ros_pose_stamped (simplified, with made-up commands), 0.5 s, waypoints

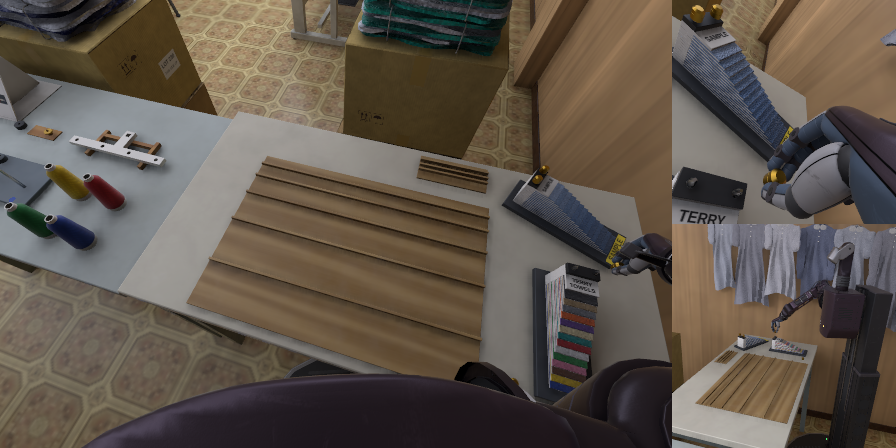R 299 -536 905, 0 0 -100, 75 -66 0, 9, tips 13 27 104, 19 49 105, 5 48 105, -8 36 47, -18 35 43. Base. Head -3 60. Camera 116 -7 1427, 50 -2 -87, -5 -100 0
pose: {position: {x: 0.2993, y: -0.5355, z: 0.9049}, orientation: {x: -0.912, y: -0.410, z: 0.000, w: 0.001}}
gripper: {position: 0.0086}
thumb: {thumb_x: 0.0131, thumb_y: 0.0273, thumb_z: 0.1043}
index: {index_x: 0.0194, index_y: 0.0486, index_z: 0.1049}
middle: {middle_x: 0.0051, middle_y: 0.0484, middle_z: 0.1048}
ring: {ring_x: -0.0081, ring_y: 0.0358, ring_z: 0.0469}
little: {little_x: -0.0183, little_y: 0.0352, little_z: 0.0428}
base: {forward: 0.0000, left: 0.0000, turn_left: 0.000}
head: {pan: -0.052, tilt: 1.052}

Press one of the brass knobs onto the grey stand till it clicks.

pose: {position: {x: 0.3046, y: -0.4925, z: 0.9037}, orientation: {x: -0.830, y: -0.557, z: -0.006, w: 0.003}}
gripper: {position: 0.0000}
thumb: {thumb_x: 0.0133, thumb_y: 0.0380, thumb_z: 0.1011}
index: {index_x: 0.0182, index_y: 0.0435, index_z: 0.1029}
middle: {middle_x: 0.0050, middle_y: 0.0426, middle_z: 0.1019}
ring: {ring_x: -0.0081, ring_y: 0.0360, ring_z: 0.0467}
little: {little_x: -0.0180, little_y: 0.0350, little_z: 0.0430}
base: {forward: 0.0000, left: 0.0000, turn_left: 0.001}
